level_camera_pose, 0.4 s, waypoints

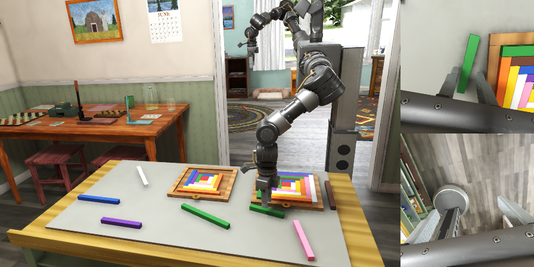R 331 271 1972, -1 100 0, 27 0 96, 110. L 203 646 929, -1 100 0, 52 0 86, 33. Base. Camera 711, -3 35 94, 100 8 0
R583568743499600500527500596110 L551661482499600500552500586033 B500500500

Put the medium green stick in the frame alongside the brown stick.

R582568743500600500527500596110 L550668483500600500552500586033 B501500500
